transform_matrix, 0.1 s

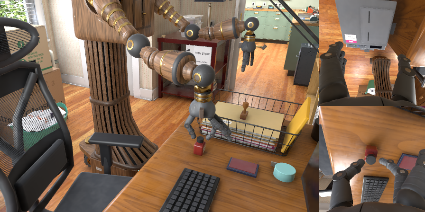R 675 -479 78, 3 1 -100, 96 26 3, 35, tips 0 -27 145, 23 103 129, 0 25 147, -23 102 129. L 699 237 168, 0 0 -100, 0 -100 0, 126, tips 0 76 145, 23 -74 147, 0 -74 147, -23 -74 147. Camera 906 -1274 572, -41 81 -42, 89 45 0
right matrix: -0.263 0.965 0.028 0.675 0.965 0.262 0.009 -0.479 0.001 0.029 -1.000 0.078; gripper: 0.035; thumb: 0.000 -0.027 0.145; index: 0.023 0.103 0.129; middle: 0.000 0.025 0.147; ring: -0.023 0.102 0.129
left matrix: 1.000 0.000 -0.001 0.699 0.000 -1.000 0.001 0.237 -0.001 -0.001 -1.000 0.168; gripper: 0.126; thumb: 0.000 0.076 0.145; index: 0.023 -0.074 0.147; middle: 0.000 -0.074 0.147; ring: -0.023 -0.074 0.147

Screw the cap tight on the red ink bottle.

right matrix: -0.262 0.965 0.028 0.675 0.965 0.262 0.009 -0.479 0.002 0.029 -1.000 0.077; ring: -0.023 0.102 0.130
left matrix: 1.000 0.000 0.000 0.699 0.000 -1.000 0.001 0.237 0.000 -0.001 -1.000 0.168
